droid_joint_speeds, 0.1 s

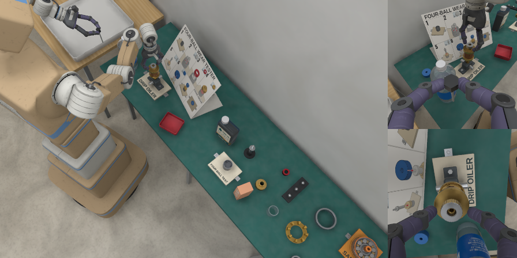R joints 43 -12 -22 51 60 -98 169, 474 -166 913, 0 0 -100, -91 42 0, 41, tips 0 -29 146, 0 28 147. L joints 34 41 -40 122 -54 -25 160, 405 86 1065, 43 -70 -57, -85 -52 0, 13, tips 0 14 146, 0 -16 146. Torso joints 631. Base. Camera -211 -814 2274, 35 19 -92, 56 -83 3

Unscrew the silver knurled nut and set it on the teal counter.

[0.00, 0.00, 0.00, 0.00, 0.00, 0.00, 0.00, 0.67, 0.000, 0.000, 0.000, 0.000, 0.000, 0.000, -0.01, 0.03, 0.02, 0.00, 0.00, 0.03, -0.01, 1.00, 0.000, 0.000, 0.000, 0.000, 0.000, 0.000, 0.000, 0.000, 0.000, 0.00]
